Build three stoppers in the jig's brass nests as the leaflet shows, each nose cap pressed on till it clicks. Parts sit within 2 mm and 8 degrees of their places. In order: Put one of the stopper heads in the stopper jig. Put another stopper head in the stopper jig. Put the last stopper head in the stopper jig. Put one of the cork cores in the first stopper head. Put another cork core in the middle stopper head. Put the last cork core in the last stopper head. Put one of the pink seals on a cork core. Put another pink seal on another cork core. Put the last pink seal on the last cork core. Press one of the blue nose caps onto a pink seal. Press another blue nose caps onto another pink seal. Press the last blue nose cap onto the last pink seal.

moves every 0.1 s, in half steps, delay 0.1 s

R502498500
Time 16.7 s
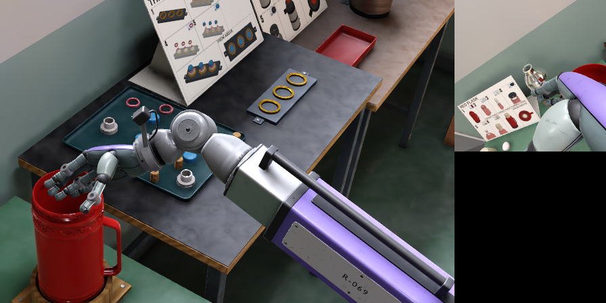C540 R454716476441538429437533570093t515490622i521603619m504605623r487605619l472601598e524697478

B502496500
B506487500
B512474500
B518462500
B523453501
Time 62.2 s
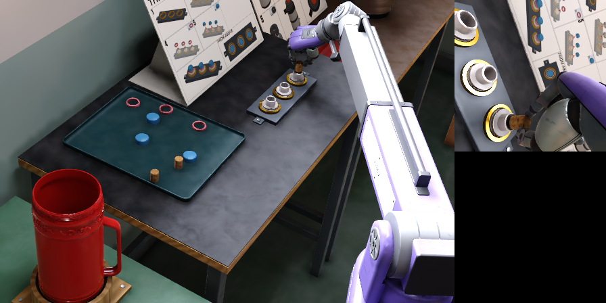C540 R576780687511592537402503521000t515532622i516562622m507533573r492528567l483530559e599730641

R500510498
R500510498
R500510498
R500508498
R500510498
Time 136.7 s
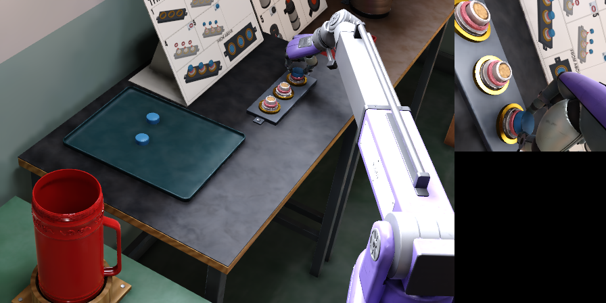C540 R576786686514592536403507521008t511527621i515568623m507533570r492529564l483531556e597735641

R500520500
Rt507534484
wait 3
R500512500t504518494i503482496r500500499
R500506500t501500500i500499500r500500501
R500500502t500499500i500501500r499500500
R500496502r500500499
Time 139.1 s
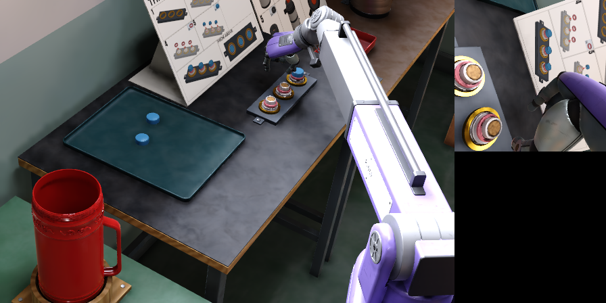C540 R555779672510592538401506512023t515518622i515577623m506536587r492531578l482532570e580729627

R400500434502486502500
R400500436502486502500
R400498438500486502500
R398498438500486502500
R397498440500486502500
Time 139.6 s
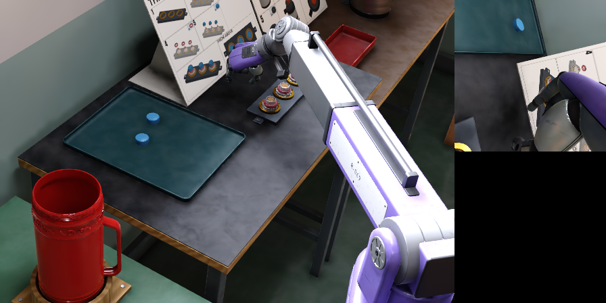C540 R527779655504591541400505499023t515518622i515577623m506536587r492531578l482532570e560729614

R395500443502486502500
R396498445503486504500
R396498445503486504500
R394500447500486502500
R394504449500486502500
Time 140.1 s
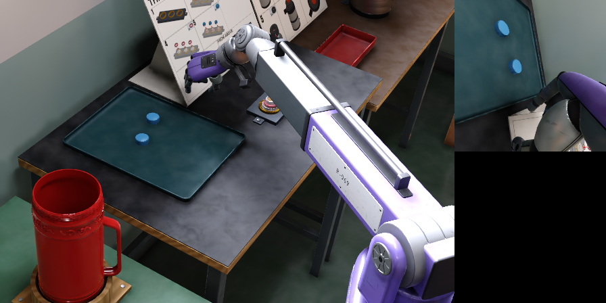C540 R503779642499590543401504488023t515518622i515577623m506536587r492531578l482532570e539730604

R395510451500486502500
R413522460502486502500
R433534470502488502500
R460534481
R482528491500496502500
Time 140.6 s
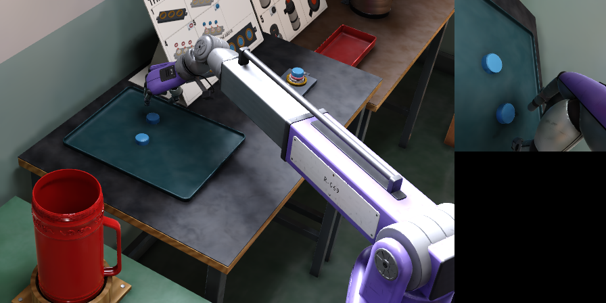C540 R481784632494590543403504478023t515518622i515577623m506536587r492531578l482533570e523735599

R497516496
hold
hold
hold
hold
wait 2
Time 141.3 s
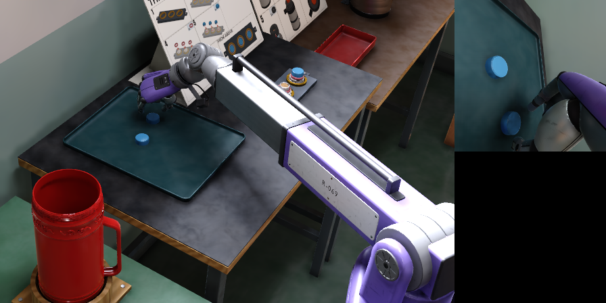C540 R480788632493590543403503476023t515518622i515577623m506536587r492531578l482533570e523738599

hold
R502512500
R502524502
R502526502
R502520500
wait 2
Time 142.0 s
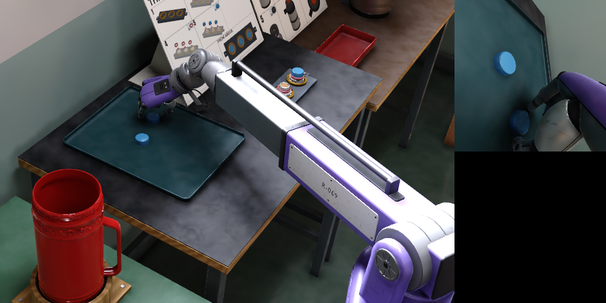C540 R480793632493590543403503477023t515518622i515577623m506536587r492531578l482533570e523742599

hold
R500500500t500502500i500498500
Rt500505500i500495500
R500500498t500509500i500492500
R502500498t500507500i500490500
Rt500505499i500496500m500500499r500500499l501500500
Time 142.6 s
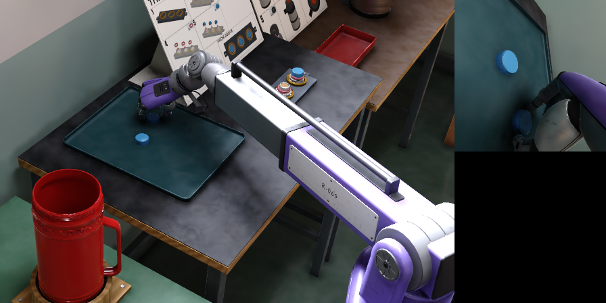C540 R480793632493590543403503477014t515524622i515571623m506536587r492531578l482533570e523742599

R502496500t501509497i501492499m500499496r500499496l501499497
R502488500t502513496i502489498m500498496l501499496
R502478500m500498496r500499496l501499496
R513458504500504500500t501513497i502486498m500498496r500499496l502499496
R527444511500506500500m500498496r500499496l502500496
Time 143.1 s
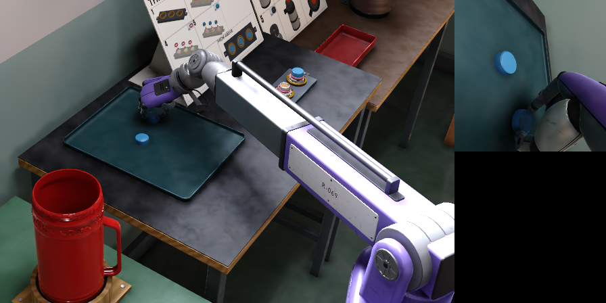C540 R481789633493590543403503477010t515527622i516569623m506534582r492530574l483531565e524739599

R555440522500510500500m500499496r500499496l501500496
R582448533500510500500m500499496r500499496l501499496
R600464542500512500500t501514496i501489498m500499496r500499496l500499496
R604478545500512500500m500499496r500499496
R606490545500512500500m500499496r500499496l500500498
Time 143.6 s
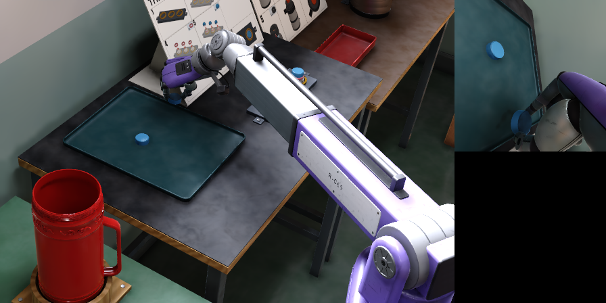C540 R498779640496590543401503485010t515526622i516568623m506533576r492529569l484530559e540730604

R606496545500512500500m500499496r500500496
R607498547500512500500
R606498545500512500500m500500497r500500497l500501499
R606498543502512498500
R608498544502512498500
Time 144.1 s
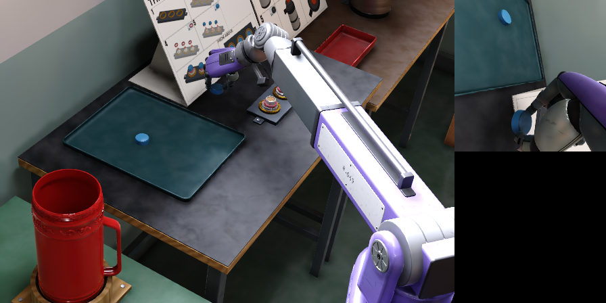C540 R525778651500590543400502495009t515526622i516568623m507532572r492528565l483531557e562730611

R606498545500512498500
R607498547500512500500m500501499r499501498
R604498545500512500500
R604500543500512500500
R591506537500510498500
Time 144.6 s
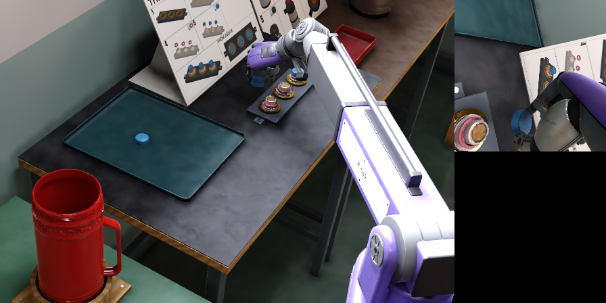C540 R554778664505590543400502506010t515526622i516568623m507533570r492529564l483531556e583730619

R575512530502508498500
R549516521502506498500
R526516509
R509510502500502500500
hold
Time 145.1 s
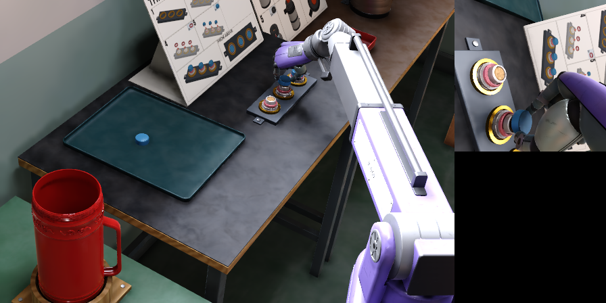C540 R566782669507590543401503510010t515526622i516568623m507533570r492529564l483531556e592733623

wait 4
R498498498
hold
hold
hold
R500500498501500496500
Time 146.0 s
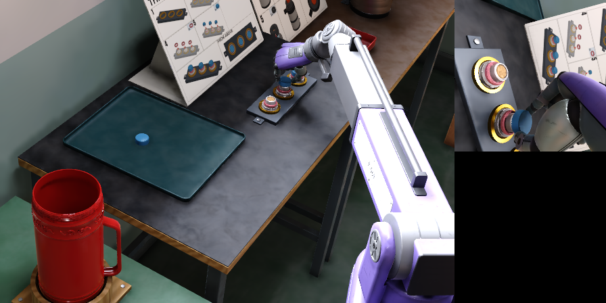C540 R566782669507590543401503511010t515526622i516568623m507533570r492529564l483531556e592733623

R498502498500500492500
R498504498500500490500
R498506498
R500510498
R500510498
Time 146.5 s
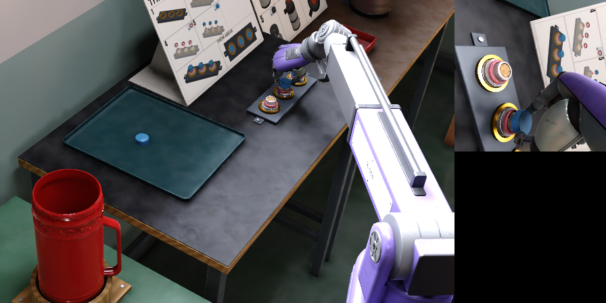C540 R565784669512589543401508511010t515526622i516568623m507533570r492529564l483531556e590733623

R500508498
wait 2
Rt502514496
hold
Rt503517495i502484497m500500501l501500502
R502500498t504528489i504473492m500500502r500501500
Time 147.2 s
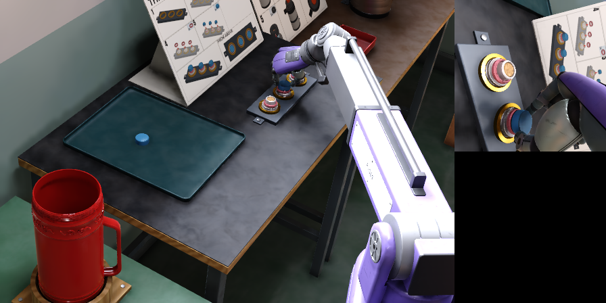C540 R565785669512589543401508511009t515526622i516568623m507533570r492529564l483531556e590734623

R500502498t505535484i506465487m500500501r500501499
R500504498t505535484i506464487
R500508498t505536483i506464486m500500499r500500498
R500510498l501500500
R500514498
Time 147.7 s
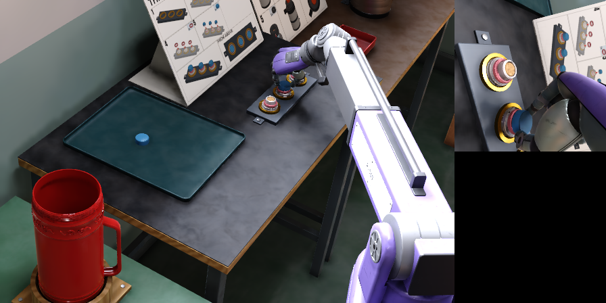C540 R565786669512589543401508511008t515527622i515568623m507533571r492529565l483531557e590735623

R500518498
R500520500
hold
hold
R500512500t505528489i505471491
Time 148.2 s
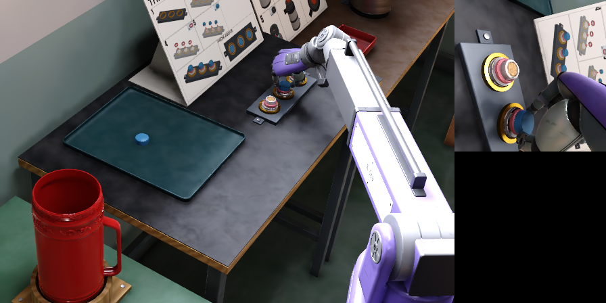C540 R566786669512589544401508511008t512527622i515568623m507533571r492529564l483531557e590736623

R500506500t502510497i502490498r500500499
R500502500t501500500i500501500r500500501
R500498500t501499500r499500500
R500496500r500500499
Rt500499500i500501500r500500499
